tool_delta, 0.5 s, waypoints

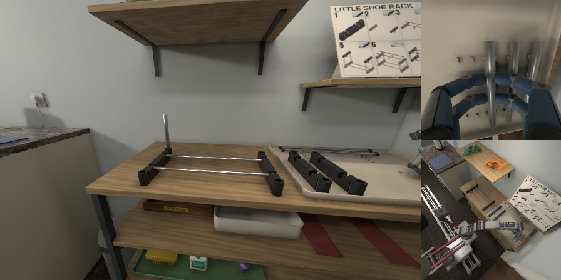R 719 257 388, 17 98 -1, 98 -17 -11, 10, tips 18 -13 129, 18 13 129, -18 14 129, -18 -13 129. Base. Head 7 18. Camera 271, 0 31 95, 100 0 0

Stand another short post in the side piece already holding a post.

R493437440517521486490t500503498i500492496m500491495r500509495 B500500500 E499500
